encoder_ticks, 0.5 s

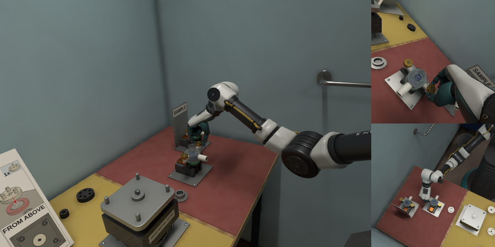R joints 49 25 74 34 -85 -21, 634 -386 112, 0 0 -100, 96 28 0, 8, tips 15 30 125, 15 63 126, 7 43 73, -10 40 65, -21 39 58. Torso joints 285. Base. Camera 232 261 526, 53 -75 -40, -83 -55 -7
2604,2330,2895,2437,1079,1813,8,15,30,125,15,63,126,7,43,73,-10,40,65,-21,39,58,285,0,0,2048

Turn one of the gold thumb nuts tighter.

2572,2291,2947,2284,1096,2009,0,17,55,116,19,41,117,7,43,67,-10,40,59,-20,39,55,285,0,0,2048
